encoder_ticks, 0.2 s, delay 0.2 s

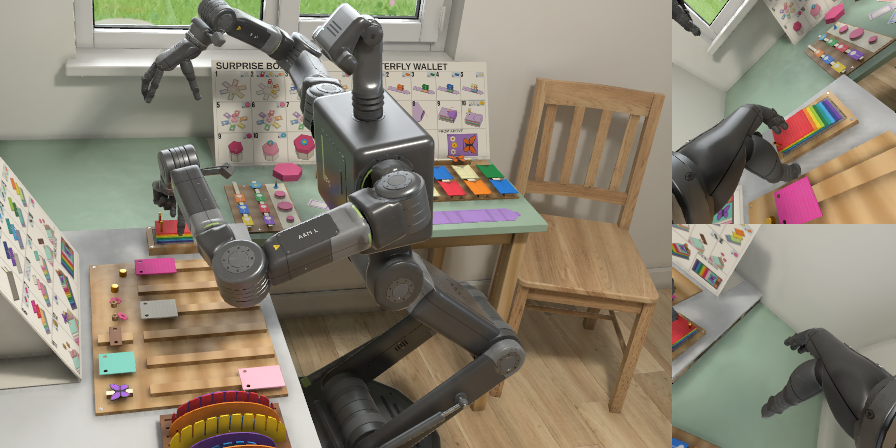R joints 100 99 -59 122 -88 84 -155, 368 -429 255, 0 0 -100, 100 0 0, 96, tips 15 -12 123, 21 106 124, 4 106 125, -13 107 122, -28 104 102. L joints 79 9 -71 96 80 -70 -13, 405 -140 83, 1 -2 -100, 8 100 -1, 60, tips 15 -10 125, 23 -85 126, 6 -85 125, -10 -40 65, -21 -39 59. Torso joints 193. Base. Camera 711 1493 1060, -33 -80 -50, -94 33 10
3188,3170,1379,3437,1049,3006,282,96,15,-12,123,21,106,124,4,106,125,-13,107,122,-28,104,102,2952,2147,1237,3141,2958,1256,1895,60,15,-10,125,23,-85,126,6,-85,125,-10,-40,65,-21,-39,59,193,0,0,2048

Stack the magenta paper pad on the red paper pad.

3187,3172,1378,3436,1049,3004,280,96,15,-12,123,21,106,124,4,106,125,-13,107,122,-28,104,102,2916,2242,1244,3135,3000,1269,1783,64,15,-7,125,23,-86,126,6,-86,125,-10,-40,66,-21,-39,60,193,0,0,2048
